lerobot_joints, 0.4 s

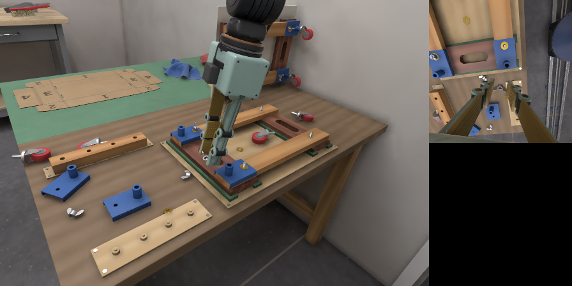R joints -1 42 112 25 25 -95, 765 75 931, 6 18 -98, -96 28 -1, 36. Torso joints 180. Base. Camera 358 417 1297, 64 -55 -54, -62 -78 7
{"j1.pos": -1.2, "j2.pos": 41.6, "j3.pos": 111.8, "j4.pos": 24.7, "j5.pos": 25.1, "j6.pos": -95.0, "grip.pos": 21, "t1.pos": 180.0, "forward.pos": 0.0, "left.pos": 0.0, "turn_left.pos": 0.0}

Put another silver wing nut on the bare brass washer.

{"j1.pos": 7.7, "j2.pos": 43.9, "j3.pos": 109.2, "j4.pos": 37.4, "j5.pos": 36.3, "j6.pos": -130.1, "grip.pos": 15, "t1.pos": 180.0, "forward.pos": 0.1, "left.pos": 0.0, "turn_left.pos": 0.0}
